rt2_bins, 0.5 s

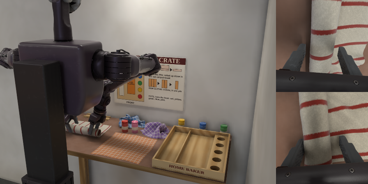R 390 96 31, 0 34 -94, 100 -1 0, 63. L 374 220 43, 41 0 -91, 91 -1 41, 60. Base. Camera -828 -661 672, 89 35 -28, 37 -93 0

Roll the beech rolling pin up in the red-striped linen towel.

0 128 128 128 128 128 128 109 132 128 118 127 115 129 117 128 128 128
